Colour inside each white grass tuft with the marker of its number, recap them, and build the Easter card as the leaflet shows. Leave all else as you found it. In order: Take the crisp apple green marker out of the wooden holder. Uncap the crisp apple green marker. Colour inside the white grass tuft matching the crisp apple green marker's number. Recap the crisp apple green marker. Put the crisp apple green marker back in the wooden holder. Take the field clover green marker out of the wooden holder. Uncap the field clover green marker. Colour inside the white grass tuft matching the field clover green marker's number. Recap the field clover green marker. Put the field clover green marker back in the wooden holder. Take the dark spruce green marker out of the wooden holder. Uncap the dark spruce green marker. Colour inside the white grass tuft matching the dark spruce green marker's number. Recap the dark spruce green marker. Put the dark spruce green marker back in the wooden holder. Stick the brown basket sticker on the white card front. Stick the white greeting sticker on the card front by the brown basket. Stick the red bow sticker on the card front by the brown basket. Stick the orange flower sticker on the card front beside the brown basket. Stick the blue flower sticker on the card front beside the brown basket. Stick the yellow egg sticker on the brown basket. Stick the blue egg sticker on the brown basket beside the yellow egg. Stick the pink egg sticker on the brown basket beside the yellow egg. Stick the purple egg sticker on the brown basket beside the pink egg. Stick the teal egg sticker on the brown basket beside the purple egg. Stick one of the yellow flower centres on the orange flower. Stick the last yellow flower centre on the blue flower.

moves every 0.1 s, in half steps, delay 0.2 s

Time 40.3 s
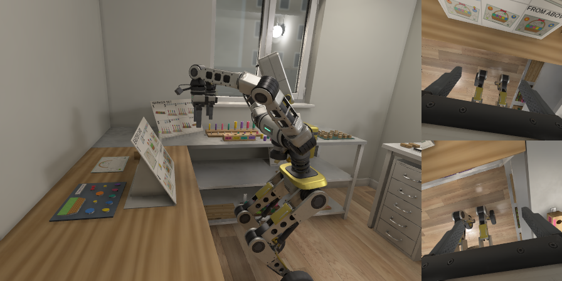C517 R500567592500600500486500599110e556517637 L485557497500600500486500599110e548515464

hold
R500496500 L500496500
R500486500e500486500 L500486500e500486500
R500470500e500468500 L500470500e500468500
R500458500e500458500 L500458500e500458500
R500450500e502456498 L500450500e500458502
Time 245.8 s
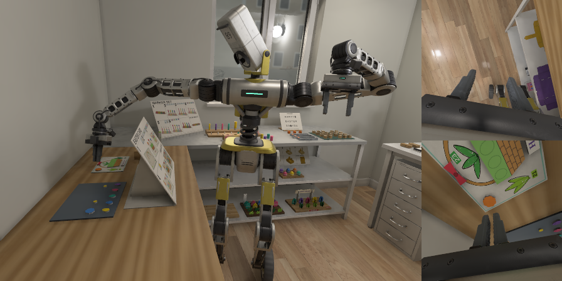C517 R362611513494595469598500483008e423522551 L604531439489594468406500533059e672505486

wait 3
Re500504504
Re501512507
Re502512512 Le501502498
hold
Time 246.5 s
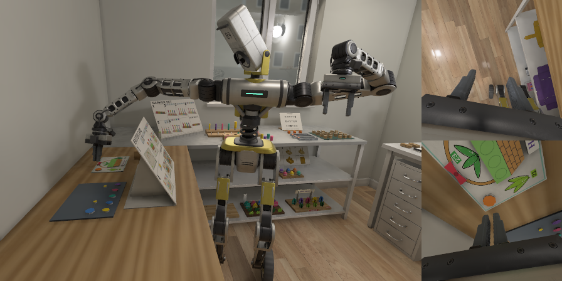C517 R362611513494595469598500483008e423522552 L604531439489594468406500533059e672506486

Re505514509
hold
Re506516511
Re506518513
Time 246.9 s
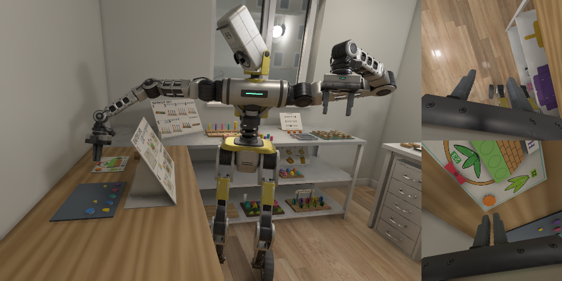C517 R362611513494595469598500483008e424525554 L604531439489594468406500533059e672506485

Re504518510
hold
hold
hold
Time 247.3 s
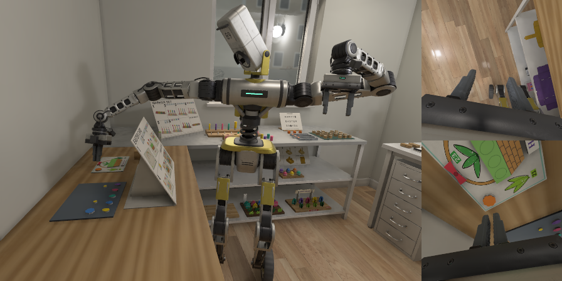C517 R362611513494595469598500483008e425528556 L604531439489594468406500533059e672506485

B500500505
B500500519
R502500496 B500500537
L502500501 B500500551
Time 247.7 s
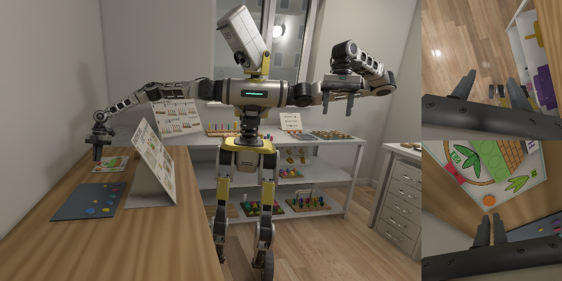C517 R362611511495595469599500484008e425528553 L605531440489594468405500532059e673506488

B500500556
R500500500 L502500501 B500500551
B500500538
B500500520
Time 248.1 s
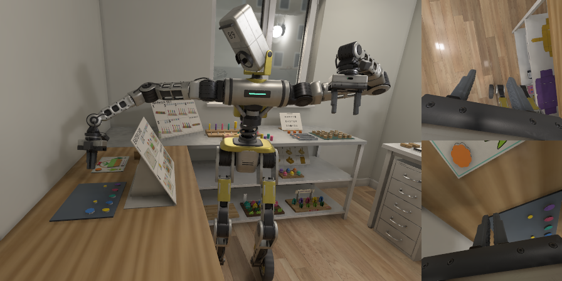C517 R368611482499595469600500499008e423528533 L619531449494594466402500517059e679506508

R499500502 L498500499
R498500503
L498500499
hold
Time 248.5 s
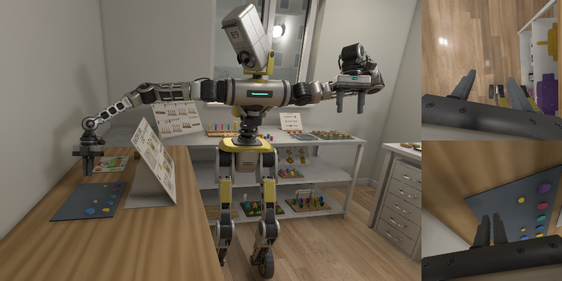C517 R371611473501595469600500504008e424528529 L624531452496594466401500512059e680506512

hold
R503494485500506500500
R507484468500512500504
R513472446501522498500
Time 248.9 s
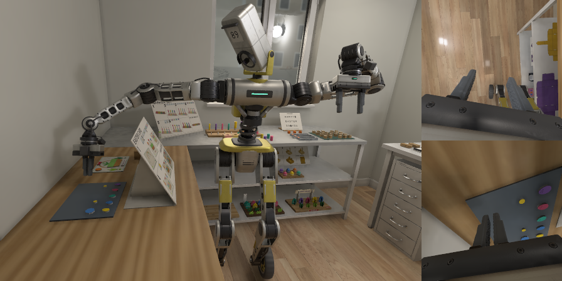C517 R371611473501595469600500503008e424528528 L624531452496594466401500512059e680506512

R518464427501530498525
R522462414501536498500
R526466411501538498504
R532474413501538498500
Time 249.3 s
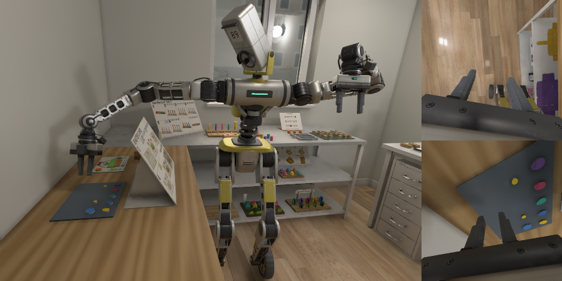C517 R374604460496595470599500485037e423525524 L624531452496594466401500512059e680506512

R536484418503540499500
R539500425503540499500
R542514434501538498500
R540526448501538498500
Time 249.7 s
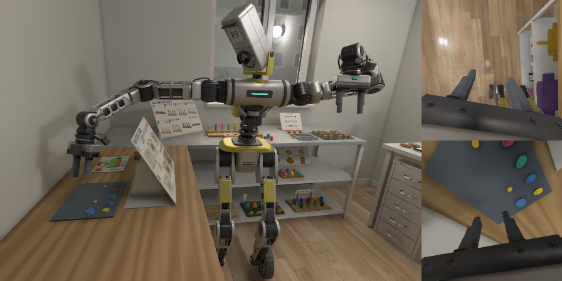C517 R381600442488596474591499458041e423524513 L624531452496594466401500512059e680506512

R536536457500540500500
R531544465499540502500
R526550472499538502500e513504446
R521548480500534500500
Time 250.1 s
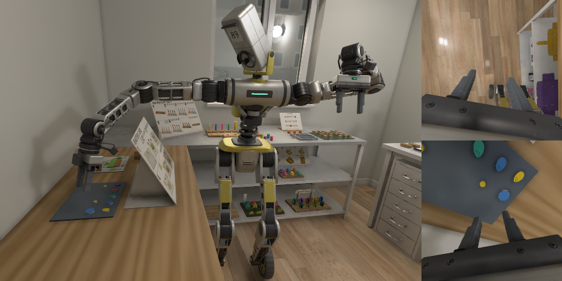C517 R390606430481596478575500434041e425525502 L624531452496594466401500512059e680506512

R515542486500526500500
R509534494500516500500
R504520498499508502500
R500508500
